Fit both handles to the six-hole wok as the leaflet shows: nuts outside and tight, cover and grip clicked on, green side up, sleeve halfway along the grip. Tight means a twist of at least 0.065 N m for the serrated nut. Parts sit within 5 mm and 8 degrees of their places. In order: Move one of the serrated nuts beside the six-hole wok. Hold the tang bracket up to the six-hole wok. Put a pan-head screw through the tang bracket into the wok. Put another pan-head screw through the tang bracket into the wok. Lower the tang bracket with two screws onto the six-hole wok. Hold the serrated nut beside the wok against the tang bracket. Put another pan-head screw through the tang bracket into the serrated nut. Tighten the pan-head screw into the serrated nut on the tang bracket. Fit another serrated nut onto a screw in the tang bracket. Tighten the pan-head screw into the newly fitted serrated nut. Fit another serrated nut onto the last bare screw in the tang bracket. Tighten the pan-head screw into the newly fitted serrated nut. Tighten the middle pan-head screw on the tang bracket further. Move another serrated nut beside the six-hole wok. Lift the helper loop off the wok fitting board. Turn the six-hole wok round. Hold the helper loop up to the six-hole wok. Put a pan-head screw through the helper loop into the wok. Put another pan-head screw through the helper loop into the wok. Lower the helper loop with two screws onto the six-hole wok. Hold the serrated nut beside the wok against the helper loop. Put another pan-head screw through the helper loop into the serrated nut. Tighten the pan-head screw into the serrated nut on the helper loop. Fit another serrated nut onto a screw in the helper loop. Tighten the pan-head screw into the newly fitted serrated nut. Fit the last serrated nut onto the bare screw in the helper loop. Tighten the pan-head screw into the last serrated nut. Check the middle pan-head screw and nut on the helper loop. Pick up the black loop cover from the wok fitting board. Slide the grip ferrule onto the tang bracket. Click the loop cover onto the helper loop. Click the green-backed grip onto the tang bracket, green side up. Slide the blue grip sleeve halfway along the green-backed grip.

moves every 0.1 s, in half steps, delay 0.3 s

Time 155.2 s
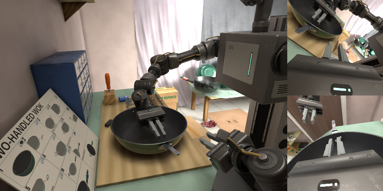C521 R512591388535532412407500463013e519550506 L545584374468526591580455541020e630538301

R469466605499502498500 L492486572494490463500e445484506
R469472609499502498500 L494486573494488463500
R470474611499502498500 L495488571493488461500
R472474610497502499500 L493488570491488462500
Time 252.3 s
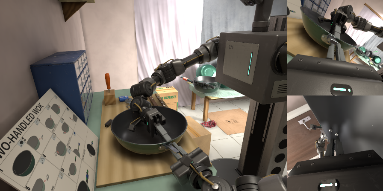C521 R518597383547529417501594533007e526561491 L520599381459499591587469538007e604559310

L497500499483488530500
L497500499483488530500
L497500499483490530500
L497500499481490531500
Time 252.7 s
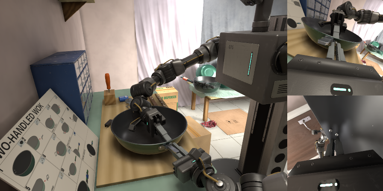C521 R518597383547529417501594533007e526561491 L520599381454500589588490546007e605557309

L497500499483490530500
L498500501489494518500
L498500501
hold
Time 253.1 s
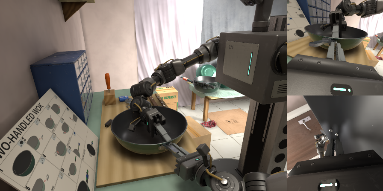C521 R518597383547529417501594533007e526561491 L520599381447500585584514552007e607557308

hold
L500500500
hold
hold
hold
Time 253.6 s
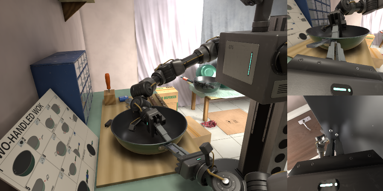C521 R518597383547529417501594533007e526561491 L519599381445500584581523553007e607557308

L500500500500500500510
L500500500500500500507
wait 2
L501498502503502497500
L501498502509504485500
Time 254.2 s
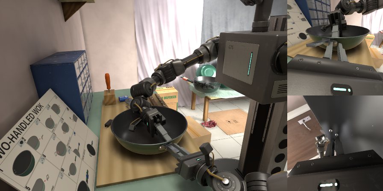C521 R519597383547529417501594533007e526561491 L519599381445500584581523553014e607557308

L501498502515508475500
L501500502517510470500
L502500504519510469500
L502500504519510469500
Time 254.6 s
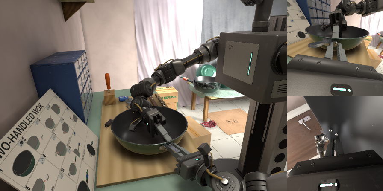C521 R519597383548529417501594533007e526561491 L519599381447500585584515552014e607557308

L503500503519510469500
L503500503517510470500
L502500504516510468500
L501498502517512470500
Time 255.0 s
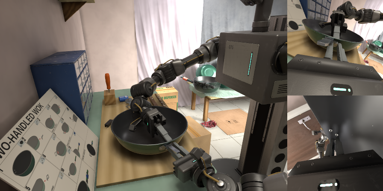C521 R519597383548529417501594533007e526561491 L520598381453499588588490547014e606558309

L502500504517512470500
L502500504519510469500
L502498504519510469500
L503498501519510469500
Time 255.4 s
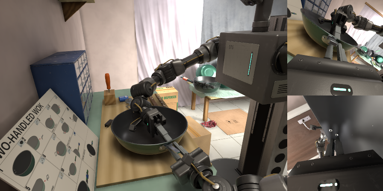C521 R519597383548529417501594533007e526561491 L520598381460498592586466537014e605559310

L503498501517510470500
L503498501517510470500
L500498500514510474500
R501498502 L500500500509506485500
